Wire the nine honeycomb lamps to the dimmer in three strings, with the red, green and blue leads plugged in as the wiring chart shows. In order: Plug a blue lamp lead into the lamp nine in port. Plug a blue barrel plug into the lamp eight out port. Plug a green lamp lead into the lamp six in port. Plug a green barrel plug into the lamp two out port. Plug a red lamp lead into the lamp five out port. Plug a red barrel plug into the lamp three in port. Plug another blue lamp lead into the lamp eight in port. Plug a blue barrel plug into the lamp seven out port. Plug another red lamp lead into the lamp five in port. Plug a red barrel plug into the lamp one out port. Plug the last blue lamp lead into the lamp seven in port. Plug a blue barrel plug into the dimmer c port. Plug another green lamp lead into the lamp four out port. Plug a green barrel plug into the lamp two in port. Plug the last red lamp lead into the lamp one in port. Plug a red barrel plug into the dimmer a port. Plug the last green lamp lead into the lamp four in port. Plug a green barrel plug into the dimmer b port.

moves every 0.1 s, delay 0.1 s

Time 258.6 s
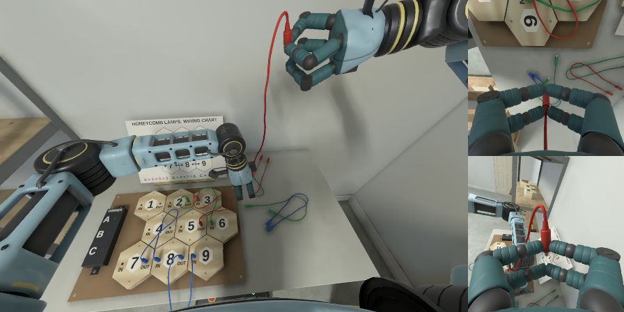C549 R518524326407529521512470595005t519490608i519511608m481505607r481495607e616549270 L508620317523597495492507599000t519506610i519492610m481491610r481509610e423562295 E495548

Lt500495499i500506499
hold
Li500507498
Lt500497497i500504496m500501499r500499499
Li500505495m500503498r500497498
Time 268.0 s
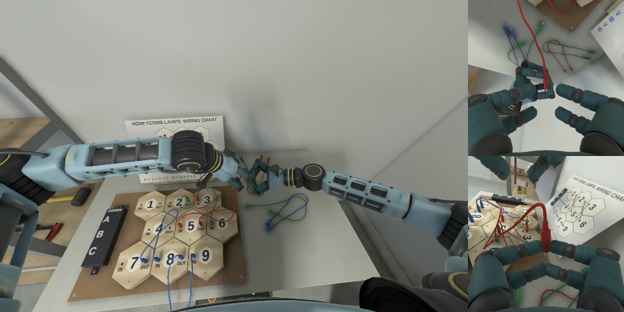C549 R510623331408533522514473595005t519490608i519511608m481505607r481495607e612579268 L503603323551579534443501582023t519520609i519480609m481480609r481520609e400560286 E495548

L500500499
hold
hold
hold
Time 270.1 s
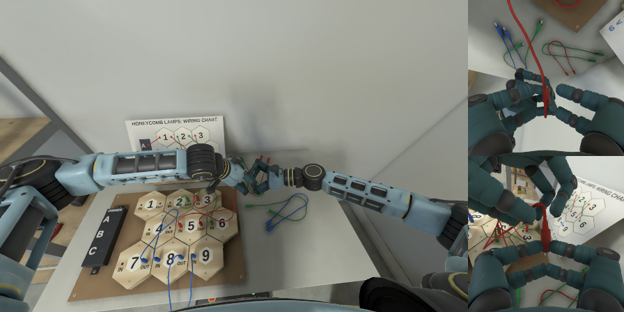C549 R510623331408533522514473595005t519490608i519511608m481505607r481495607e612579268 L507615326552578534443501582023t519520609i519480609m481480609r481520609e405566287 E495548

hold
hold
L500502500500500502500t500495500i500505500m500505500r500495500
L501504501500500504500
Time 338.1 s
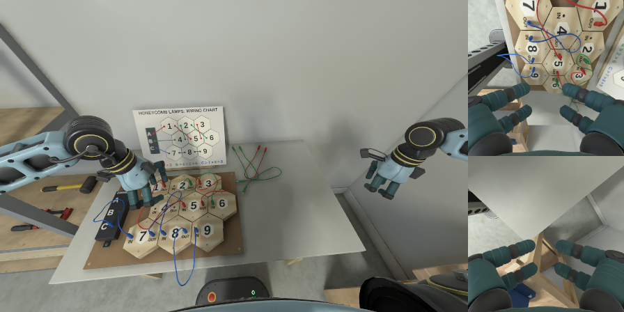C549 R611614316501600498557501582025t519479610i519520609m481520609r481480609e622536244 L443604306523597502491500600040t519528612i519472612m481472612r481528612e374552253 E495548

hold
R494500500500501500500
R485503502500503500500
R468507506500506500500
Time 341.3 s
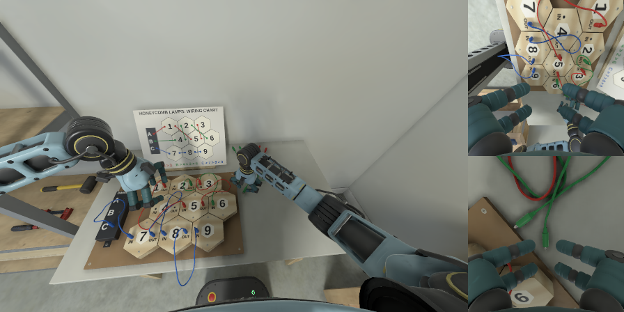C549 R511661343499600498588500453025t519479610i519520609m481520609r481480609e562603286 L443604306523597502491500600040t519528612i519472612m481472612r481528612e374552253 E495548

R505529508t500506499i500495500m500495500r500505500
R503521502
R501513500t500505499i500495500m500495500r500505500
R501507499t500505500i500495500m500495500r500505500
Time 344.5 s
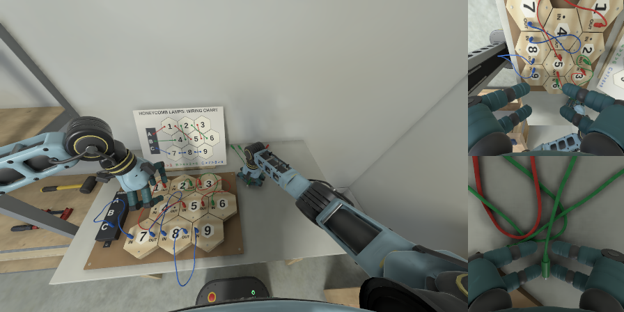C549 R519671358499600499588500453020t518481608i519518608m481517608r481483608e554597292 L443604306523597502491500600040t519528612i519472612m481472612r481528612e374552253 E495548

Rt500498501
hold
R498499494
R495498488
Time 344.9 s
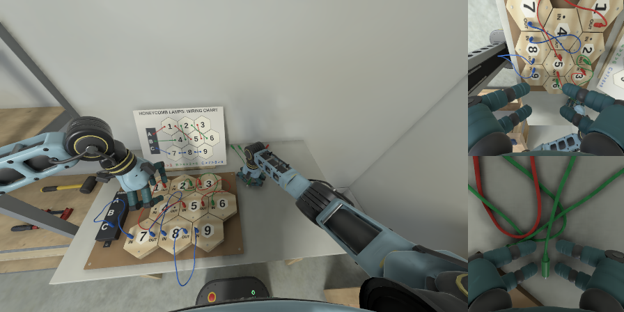C549 R519671358499600499588500453023t518480609i519520609m481520609r481480609e554597292 L443604306523597502491500600040t519528612i519472612m481472612r481528612e374552253 E495548

R492498481
R490499476
R490500477499500501500
R492500482t500505500i500496500m500495500r500505500
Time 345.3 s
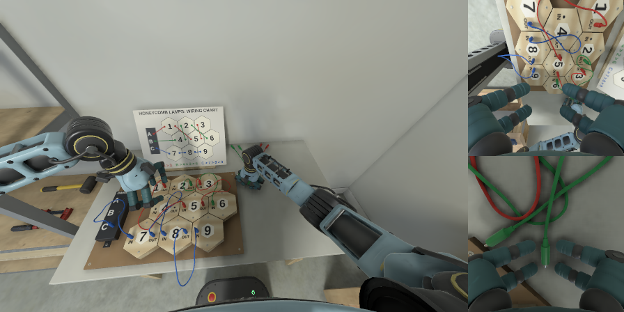C549 R516671352499600499588500453024t518480609i519520609m481520609r481480609e556600289 L443604305523597502491500600040t519528612i519472612m481472612r481528612e374552253 E495548

R495501489i500495500
R498503494t500505500m500495500r500505500
Rt500505500i500495500m500495500r500505500
Rt500505500i500495500m500495500r500505500
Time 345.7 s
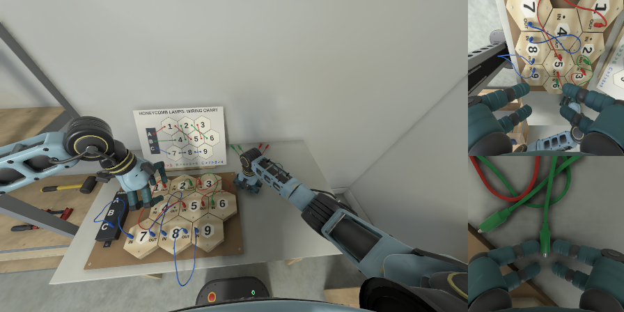C549 R514671348499600499588501453013t518486609i519515608m481514609r481486609e558603287 L443604306523597502491500600040t519528612i519472612m481472612r481528612e374552253 E495548

Rt500504501m500495500r500505500
Rt500499501i500501501m500495500r500505500
Rm500495500r500505500
Rm500495500r500505500
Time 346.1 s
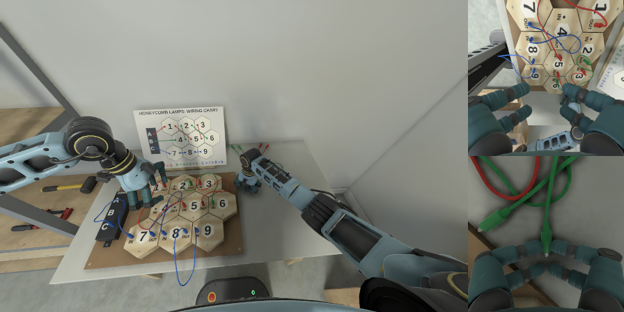C549 R514671348499600499588501453008t518488608i519513609m481509609r481491609e558603287 L443604306523597502491500600040t519528612i519472612m481472612r481528612e375552253 E495548

Rt501500500i500499500m500500499r500501499
Rt501502499i500496498m500498497r500502497
Rt500504498i500494497m500496496r500504496
Rt500505498i500494497m500494496r500505496
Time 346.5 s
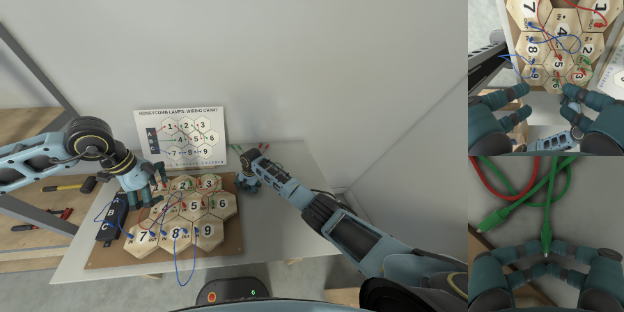C549 R514672348499600499588500453007t519489608i519512608m481507608r481494608e558603287 L443604306523597502491500600040t519528612i519472612m481472612r481528612e375552253 E495548

Ri500494497
hold
hold
R501498499t500504498i500493496m500494496r500506496 L511500503
R501494499t500507496i500489493m500491493r500510493 L524501508
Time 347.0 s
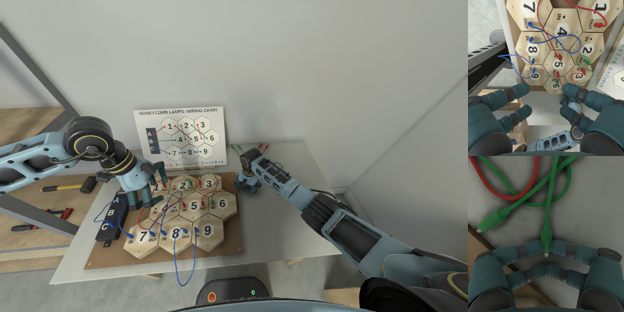C549 R514672348499600499588500453006t519490608i519512608m481506607r481494607e558603287 L443604306523597502491500600040t519528612i519472612m481472612r481528612e375552254 E495548

R501487500t500507495i500488492m500491492r500510492 L545502515
R501480500t500508495m500490492r500510492e507496504 L563502521
R502469499i500488492 L575502525
R502458499501497501500 L577503525e555498563
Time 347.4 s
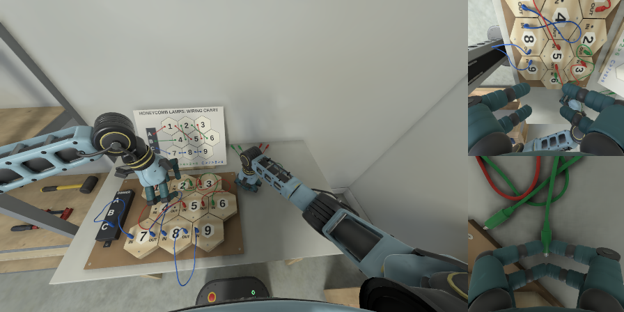C549 R514668348499600498588500452005t519490608i519511608m481505607r481495607e559602287 L455605310522597502491500600040t519528612i519472612m481472612r481528612e381552265 E495548

R503446499503487507500 L566502521501500500500e550496549
R504437499505476514500 L549502515
R506431500507468518500 L529500508
R507429501510465519500
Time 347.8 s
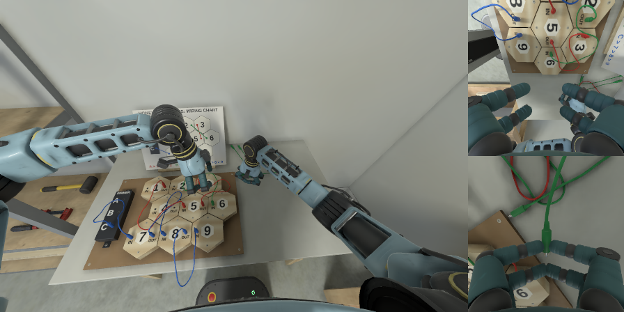C549 R514652348492600501593508463005t519490608i519511608m481505607r481495607e566601287 L477606317522598501492500600040t519528612i519472612m481472612r481528612e397551282 E495548

R508428502512465518500e532485502 L504500500
R509429503514466518500
R510429504515467517500
R511429505517468517500
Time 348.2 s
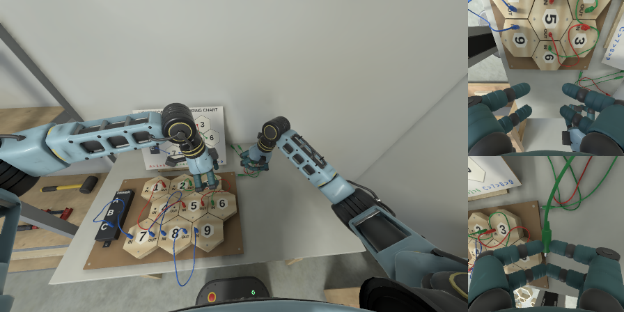C549 R516628349470595506595530504005t519490608i519511608m481505607r481495607e578597287 L481606319522598502492500600040t519528612i519472612m481472612r481528612e399551285 E495548

R511429505518470516500
R511429505520471516500
R512429505522472515500
R512430505523473515500
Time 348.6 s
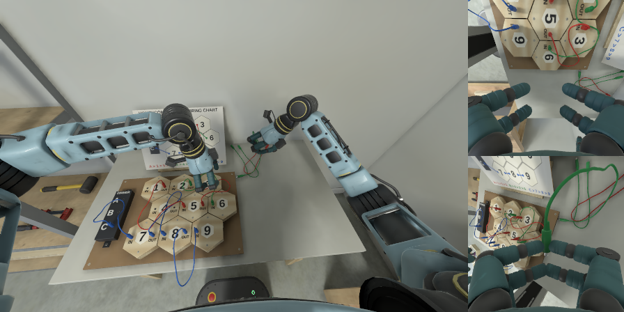C549 R519605351450586511580541543005t519490608i519511608m481505607r481495607e584592288 L481606319522597502492500600040t519528612i519472612m481472612r481528612e399551285 E495548

R512429505525473515500
R512430506527474515500
R511429506530475515500
R511430505532476516500
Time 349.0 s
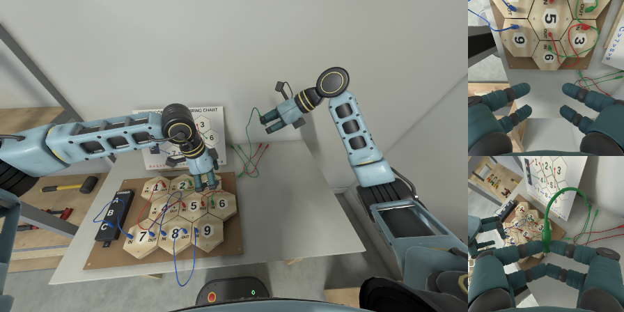C549 R523581353433572515555536575005t519490608i519511608m481505607r481495607e587587290 L481606319522597502492500600040t519528612i519472612m481472612r481528612e399551285 E495548

R510430504535477516500
R509430504538478516500
R508430503544479517500
R506434501545482517500
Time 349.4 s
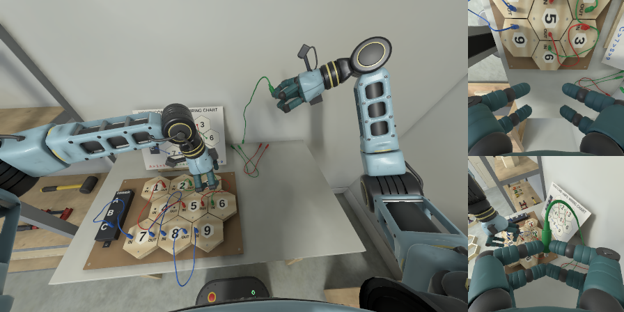C549 R526557355417552519527509596005t519490608i519511608m481505607r481495607e587582293 L480606319522597502492500600040t519528612i519472612m481472612r481528612e399551285 E495548

R502450497534488513500
R498468492519494507500
R494480486
R492485481i501488491
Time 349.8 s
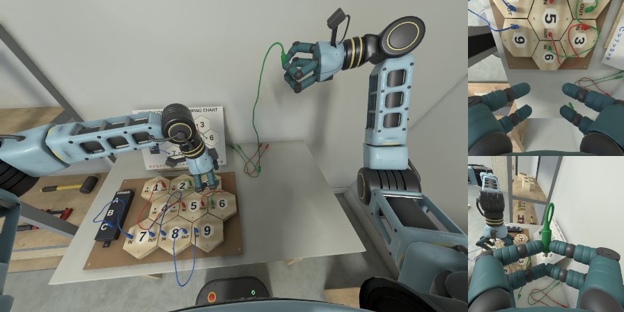C549 R527539355407531521512472595005t519490608i519511608m481505607r481495607e585580295 L480606319522597502492500600040t519528612i519472612m481472612r481528612e399551285 E495548

R490487475
R489488471
R488489468i501488490
R487489467i501488490
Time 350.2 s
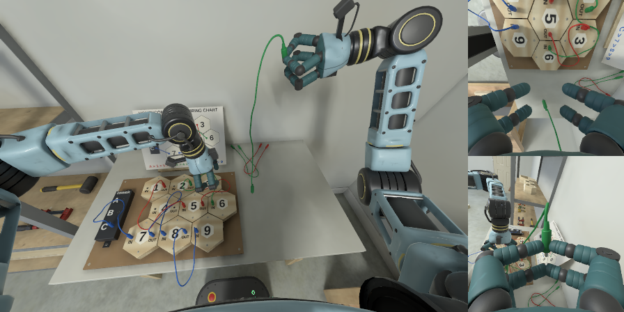C549 R524534348407530522512470595005t519490608i519511608m481505607r481495607e585581294 L481606319522597502492500600040t519528612i519472612m481472612r481528612e399551285 E495548

R486488467i501488490
R486488466i501488490
R487488466i501488491
R487488467i501488491
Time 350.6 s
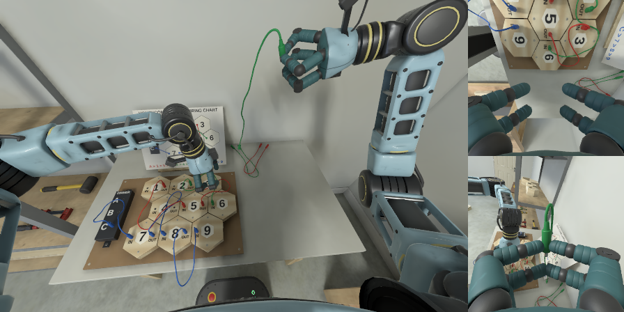C549 R519530336407530522513470595005t519490608i519511608m481505607r481495607e586582293 L481606319522597502492500600040t519528612i519472612m481472612r481528612e399551285 E495548

R488488470i501488490
R490488474i501488490
R492488479i501488490
R494489484i501488490
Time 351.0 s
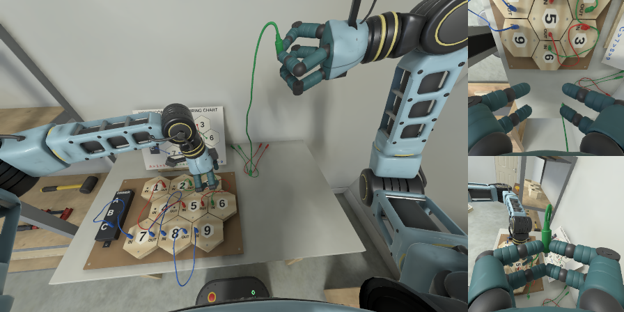C549 R516526327407530522513470595005t519490608i519511608m481505607r481495607e586580294 L481606319522597502492500600040t519528612i519472612m481472612r481528612e399551285 E495548

R496492490i502488490
Ri502488490
Ri502488490
Ri502488490
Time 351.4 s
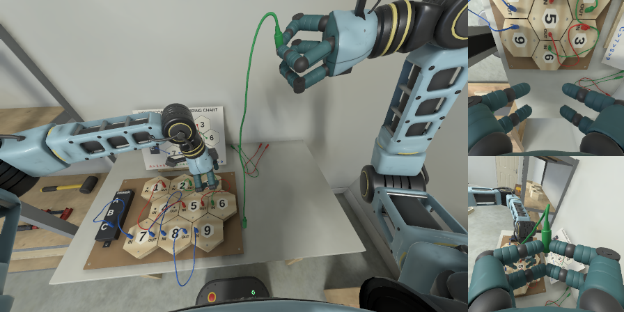C549 R514524324407530521512470595005t519490608i519511608m481505607r481495607e586579295 L481606319522597502492500600040t519528612i519472612m481472612r481528612e399551285 E495548

Ri502488490
Ri502488490
Ri502488490
Ri502488490
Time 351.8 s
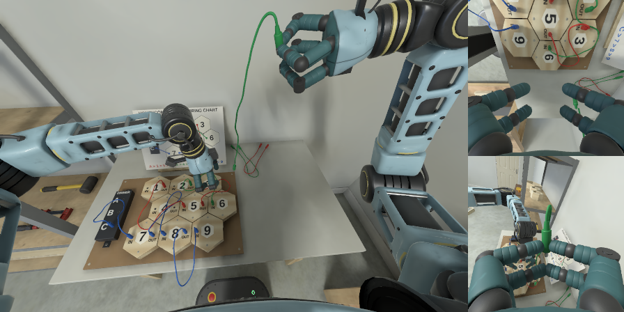C549 R514524324407530521512470595005t519490608i519511608m481505607r481495607e586579295 L481606319522597502492500600040t519528612i519472612m481472612r481528612e399551285 E495548

R499499498i502488490
Ri502488490
Ri502488490
Ri502488490
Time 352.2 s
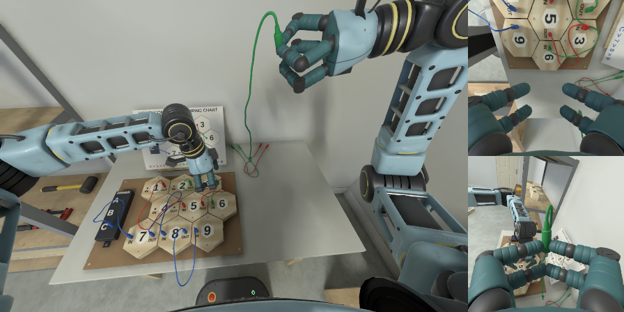C549 R514524324407530521512470595005t519490608i519511608m481505607r481495607e586579295 L480606319522597502492500600040t519528612i519472612m481472612r481528612e399551285 E495548

Ri502488490
Ri502488490
Ri502488490
R499499499i502488490
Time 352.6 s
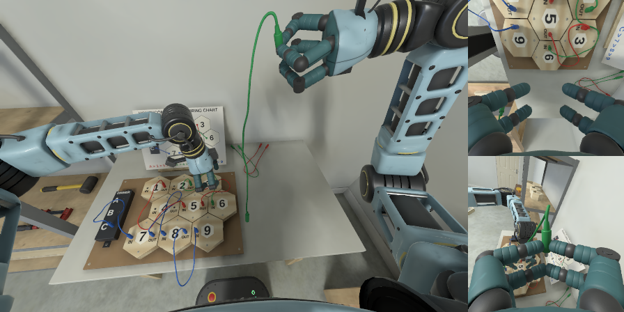C549 R514524324407530521512470595005t519490608i519511608m481505607r481495607e586579295 L480606319522597502492500600040t519528612i519472612m481472612r481528612e399551285 E495548

Ri502488490
Ri502488490
Ri502488490
Ri502488490
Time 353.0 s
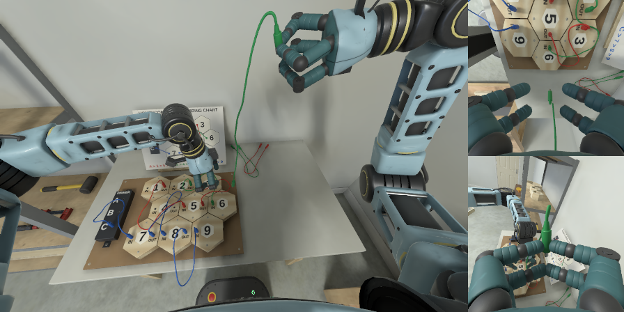C549 R514524324407530521512470595005t519490608i519511608m481505607r481495607e586579295 L481606319522597502492500600040t519528612i519472612m481472612r481528612e399551285 E495548

Ri502488490
Ri502488490
Ri502488490
Ri502488490
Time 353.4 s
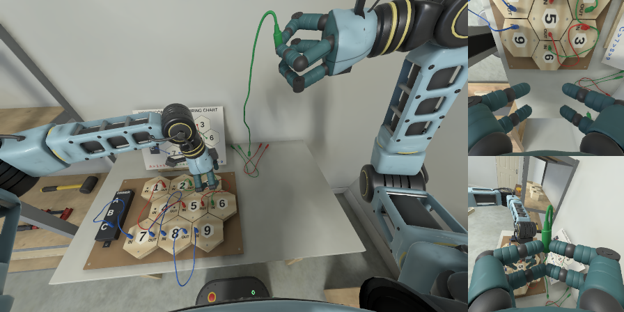C549 R514524324407530521512470595005t519490608i519511608m481505607r481495607e586579295 L481606319522597502492500600040t519528612i519472612m481472612r481528612e399551285 E495548

Ri502488490
Ri502488490
Ri502488490
Ri502488490
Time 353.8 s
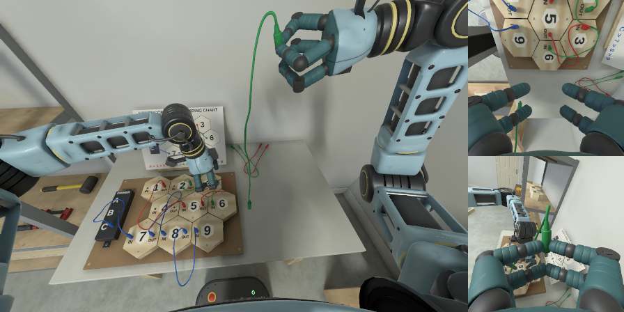C549 R514524324407530521512470595005t519490608i519511608m481505607r481495607e586579295 L481606319522597502492500600040t519528612i519472612m481472612r481528612e399551285 E495548

Ri502487490
Ri502487490
Ri502488490
Ri503488490
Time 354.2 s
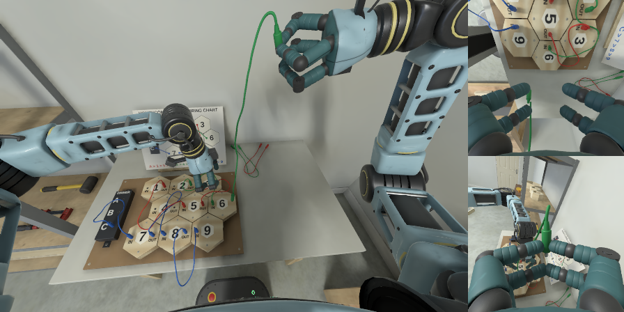C549 R514524324407530521512470595005t519490608i519511608m481505607r481495607e586579295 L481606319522597502492500600040t519528612i519472612m481472612r481528612e399551285 E495548

Ri503488490
Ri503488490
Ri503488490
Ri503487490
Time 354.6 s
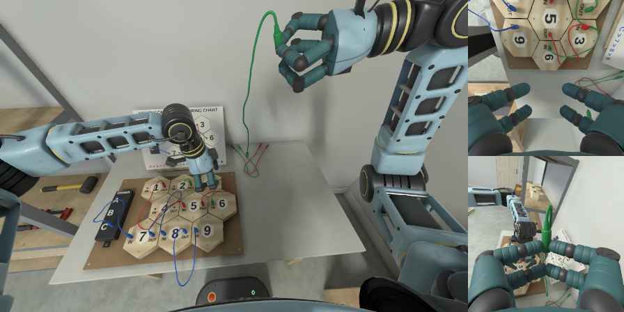C549 R514524324407530521512470595005t519490608i519511608m481505607r481495607e586579295 L481606319522597502492500600040t519528612i519472612m481472612r481528612e399551285 E495548

Ri503487490
Ri503488490
Ri503488490
R500499496i503488490
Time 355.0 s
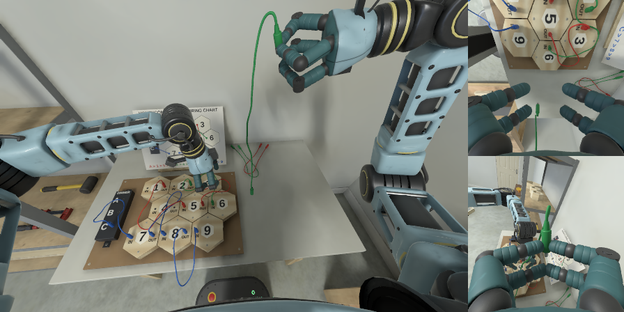C549 R514524324407530521512470595005t519490608i519511608m481505607r481495607e586579295 L481606319522597502492500600040t519528612i519472612m481472612r481528612e399551285 E495548

R501499493i503487490
R499500486i503487490
R494500478i503487490
R490500482i503488490
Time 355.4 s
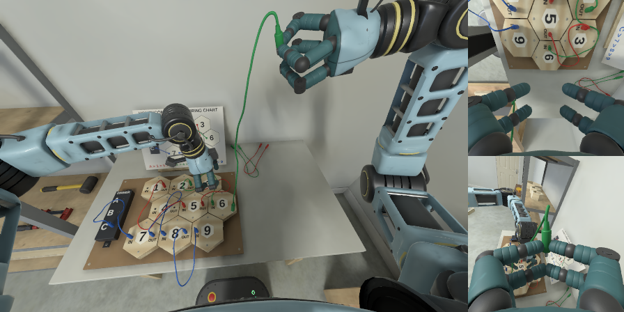C549 R514524321407530521512470595005t519490608i519511608m481505607r481495607e586579294 L481606319522597502492500600040t519528612i519472612m481472612r481528612e399551285 E495548

R487499497i503488490
R491499520500499500500i503487490
R501499541i503487490
R510500542i503487490
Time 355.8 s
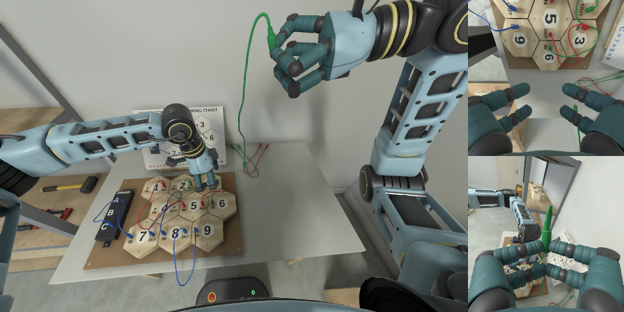C549 R511524321407530521512470595005t519490608i519511608m481505607r481495607e585578296 L480606319522597502492499600040t519528612i519472612m481472612r481528612e399551285 E495548

R516500526i503487490
R514500502i503487490
R508499480i503487490
R500499473i503487490
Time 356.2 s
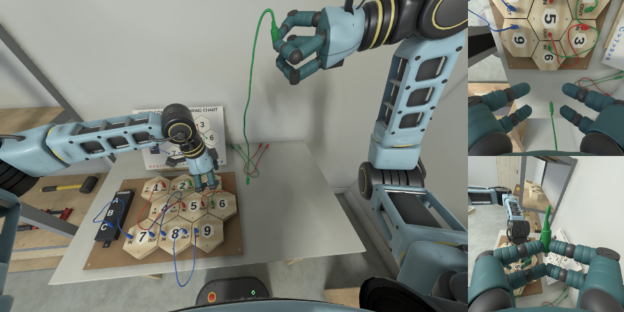C549 R515524331407530520511471595005t519490608i519511608m481505607r481495607e585577295 L481606319522597502492500600040t519528612i519472612m481472612r481528612e399551284 E495548

R496499478i503487490
R495500488500500500500i503487490
Rt500507496i503487490
Ri503487490
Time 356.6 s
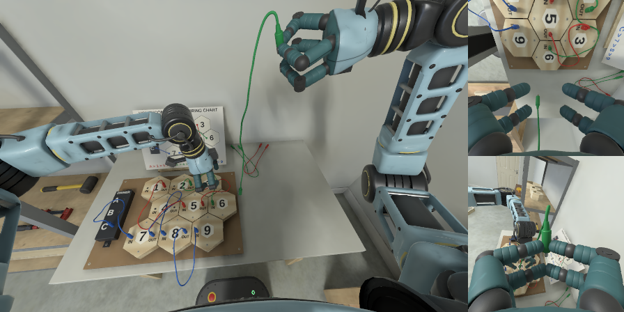C549 R514524324407530521512470595005t519490608i519511608m481505607r481495607e586578295 L481606319522597502492500600040t519528612i519472612m481472612r481528612e399551285 E495548

Ri503488490
Rt500507495i503488490 L500499498
Ri503488490
Ri503488490
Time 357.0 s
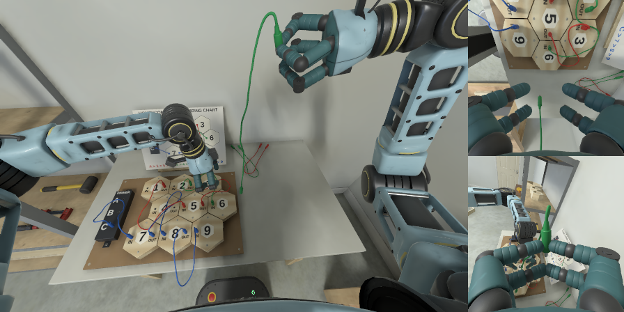C549 R514524324407530521512470595005t519490608i519511608m481505607r481495607e586578295 L481606319522597502492500600040t519528612i519472612m481472612r481528612e399551285 E495548

Ri503488490
Ri503488490
Ri503488490
Ri504488490
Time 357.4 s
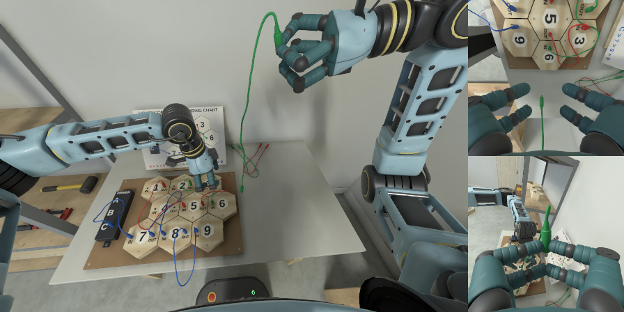C549 R514524324407530521512470595005t519490608i519511608m481505607r481495607e586578295 L481606319522597502492500600040t519528612i519472612m481472612r481528612e399551285 E495548

Ri504488490
R499499498i504488490 L501500499t500496497i500504497m500504497r500496497
R498499498i504488490 L504504499t500499499i500502499m500502499r500498499
R497499498i504488490 L509510498t500495498i500508497m500508497r500492497
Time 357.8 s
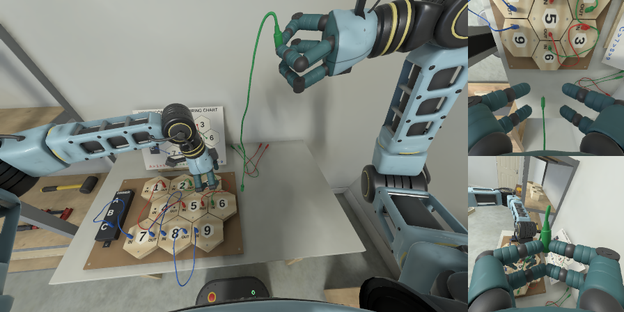C549 R514524324407530521512470595005t519490608i519511608m481505607r481495607e586578295 L481606319522597502492500600036t519526611i519474611m481474611r481526611e400551285 E495548

R496499498i504488490 L517518498t500497498i500503498m500503498r500497498
R496499498i504488490 L523524498i500502499
R496499498i504488490 L527527497t500499499i500502499m500502499r500498499
Ri504488490 L526527497t500495498i500507497m500507497r500493497
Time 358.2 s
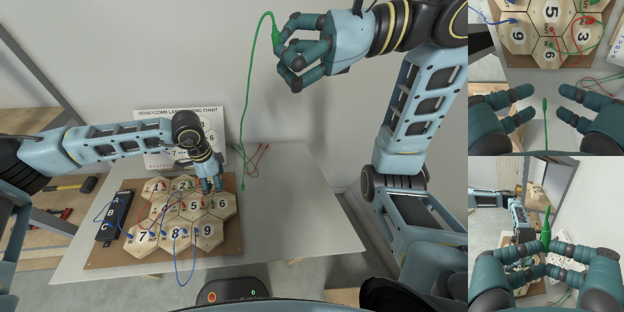C549 R513524324407530521512470595005t519490608i519511608m481505607r481495607e586578295 L487612319522598502492500600029t519523609i519478609m481478609r481522609e405554289 E495548

Ri504488490 L522522497t500499500i500501500m500501500r500499500
Ri504488490 L516516497500500499500t500496499i500505498m500505498r500495498
Ri504488490 L510510498t500500501i500499501m500499501r500501501
Ri504488490 L505506498
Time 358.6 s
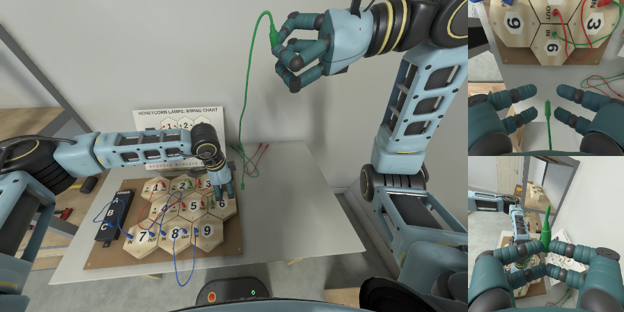C549 R512524324407530521512470595005t519490608i519511608m481505607r481495607e585578295 L493619318522598502492500600023t519520608i519481608m481481608r481519608e409556291 E495548

Ri504488490
Ri504488490
Ri504488490 Lm500499501r500501501
Ri504488490
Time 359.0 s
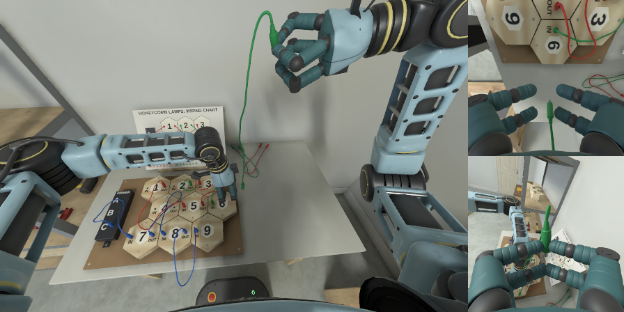C549 R512524324407530521512470595005t519490608i519511608m481505607r481495607e585578295 L495621318523597502492500600023t519520609i519481609m481480609r481520609e411557291 E495548

Ri504488490
Ri504488490
Ri504488490
Ri504488490
Ri504488490
Ri504488490 L499499499
Ri504488490
Ri504488490
Ri504488490
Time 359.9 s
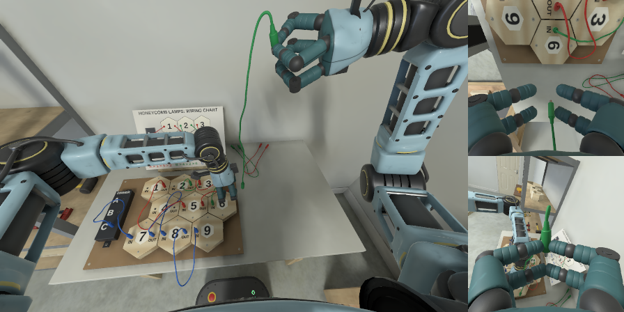C549 R512524324407530521512470595005t519490608i519511608m481505607r481495607e585578295 L495620318523597502492500600023t519520609i519481609m481480609r481520609e411557291 E495548

Ri504488490
Ri504488490
Ri504488490
Ri504488490
Ri504488490
Ri505488490
Ri505488490
Ri505488490 L502500501
Ri505488490 L507500505
Ri505488490 L512500507
R499500499i505488490 L517500507
Ri505488490 L517500505t500495500i500504500m500505500r500495500
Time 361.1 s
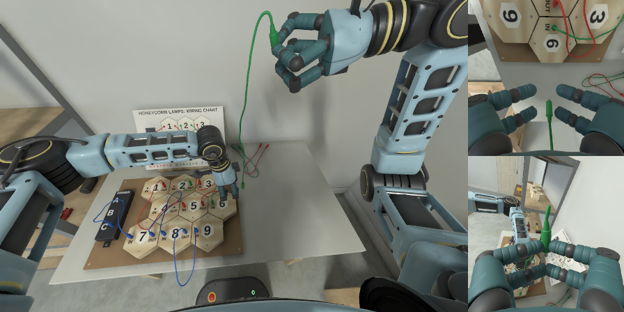C549 R512524324407530521512470595005t519490608i519511608m481505607r481495607e586578295 L497621320522597502492500600023t519520609i519481609m481480609r481520609e414558293 E495548

Ri505488490 L515500502
Ri505488490 L510500501t500495500i500505500m500505500r500495500
R499499498i505488490 Lt500495500i500504500m500505500r500495500
Ri505488490 L501499499t500495500i500504500m500505500r500495500
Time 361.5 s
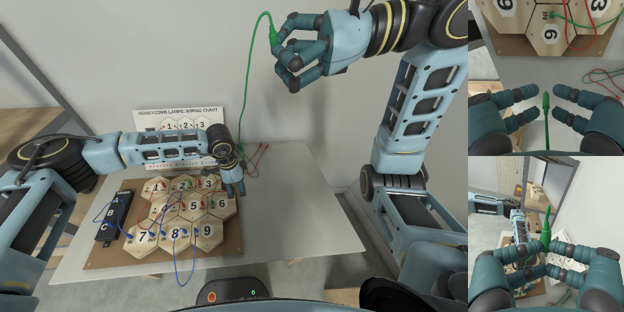C549 R512524324407530521512470595005t519490608i519511608m481505607r481495607e585578295 L502621321522597502492500600015t519515609i519484609m481484609r481516609e418558294 E495548

Ri505488490 Lt500495500i500504500m500505500r500495500
Ri505488490 Lt500495500i500504501m500505500r500495500
Ri505488490 Lt500495500i500504501m500505500r500495500
Ri505488490 Lt500495500i500505500m500501500r500499500
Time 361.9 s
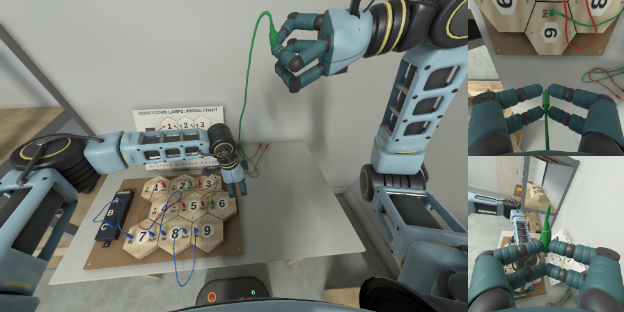C549 R512524324407530521512470595005t519490608i519511608m481505607r481495607e585578295 L502621321523597502492500600004t519509609i519489609m481490609r481510609e418558294 E495548

Ri505488490 Lt500495500i500505500m500500499r500500499
Ri505488490 Lt500495500i500505500
Ri505488490 Lt500495499i500506499m500500499r500500499
Ri505488490 Lt500496499
